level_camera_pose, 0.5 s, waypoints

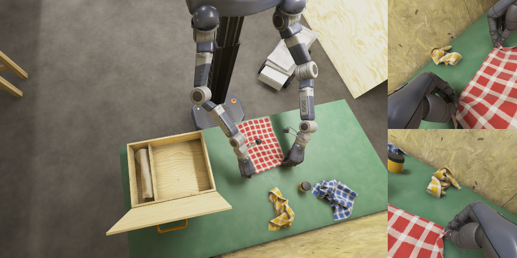R 314 1181 229, 25 96 -14, 24 -21 -95, 0, tips 14 46 124, 22 53 126, 2 48 126, -13 47 122, -27 49 109. L 523 1182 297, -17 97 -14, 18 17 97, 0, tips 19 -47 121, 21 -59 126, 4 -55 124, -13 -51 122, -27 -53 109. Base. Camera 2060, 0 92 39, 100 0 0
R579795307525596486524479405000t500500500i500500500m500500500r500500500l500500500 L631795324483597486518517597000t500500500i500500500m500500500r500500500l500500500 B500500500

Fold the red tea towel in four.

R578794307525596485524479405014t501487501i498506498m502511500r500511500l500511501 L631794324483597485519518597021t495517503i500497499m500492501r500490500l499489500 B501500500
